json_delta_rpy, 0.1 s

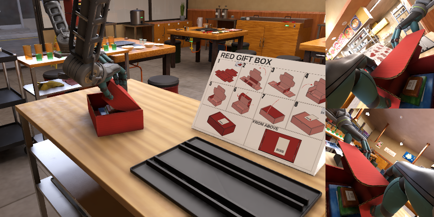R 49 -242 975, 45 24 -86, 75 42 51, 51, tips 14 15 124, 20 82 125, 4 80 125, -12 78 122. L 119 -66 975, 21 -46 -86, -33 80 -50, 56, tips 16 -12 125, 24 -83 125, 6 -82 125, -10 -40 66. Base. Camera -430 -1031 1262, 62 69 -37, 74 -67 -1

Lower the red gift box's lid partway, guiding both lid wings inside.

{"right": {"position": {"x": -2.9, "y": 1.2, "z": -4.1}, "rotation": {"roll": 0.9, "pitch": -1.0, "yaw": 1.2}, "grip": 0.36, "thumb": {"thumb_x": 0.0, "thumb_y": -1.7, "thumb_z": 0.6}}, "left": {"position": {"x": -2.3, "y": 1.7, "z": -4.1}, "rotation": {"roll": -1.3, "pitch": -0.4, "yaw": -1.5}, "grip": 0.56, "index": {"index_x": 0.5, "index_y": 1.7, "index_z": 0.4}}}
